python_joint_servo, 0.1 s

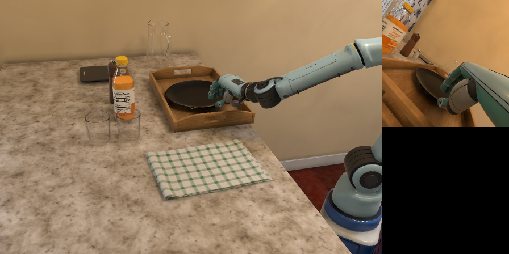R joints -22 -27 40 109 -99 44 119, 821 65 58, 54 -23 -81, 74 -32 59, 17, tips 18 38 148, 26 72 149, 5 73 149, -15 74 144, -32 76 130. Camera 273 1239 693, 42 -75 -51, -86 -50 4
arm.servo_j([-0.384, -0.467, 0.697, 1.900, -1.728, 0.761, 2.076])
arm.gripper.move(0.017)
arm.move_thumb(0.018, 0.038, 0.148)
arm.move_index(0.026, 0.072, 0.149)
arm.move_middle(0.005, 0.073, 0.149)
arm.move_ring(-0.015, 0.074, 0.144)
arm.move_little(-0.032, 0.076, 0.130)

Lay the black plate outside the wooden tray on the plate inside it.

arm.servo_j([-0.380, -0.462, 0.693, 1.892, -1.725, 0.756, 2.068])
arm.move_little(-0.033, 0.076, 0.130)
